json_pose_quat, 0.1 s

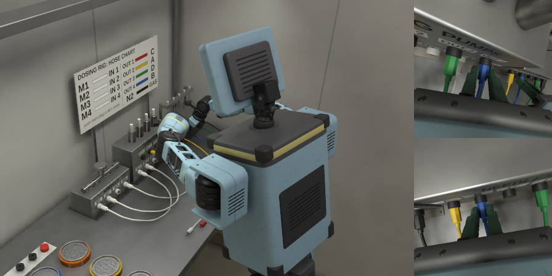R 717 -288 68, 45 14 -88, 31 -95 1, 15. L 663 -113 112, 57 -20 -80, 28 -87 41, 21. Base. Camera -716 1053 1218, 60 -62 -51, -70 -71 4
{"right": {"position": [0.717, -0.288, 0.068], "rotation": [0.033, -0.958, -0.154, -0.239], "gripper": 0.015}, "left": {"position": [0.663, -0.113, 0.112], "rotation": [0.165, 0.928, 0.199, 0.270], "gripper": 0.021}, "base": [0.000, 0.000, 0.000]}

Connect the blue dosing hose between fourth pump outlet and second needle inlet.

{"right": {"position": [0.721, -0.287, 0.065], "rotation": [0.032, -0.958, -0.153, -0.240], "gripper": 0.027}, "left": {"position": [0.666, -0.114, 0.109], "rotation": [0.164, 0.928, 0.199, 0.269], "gripper": 0.027}}
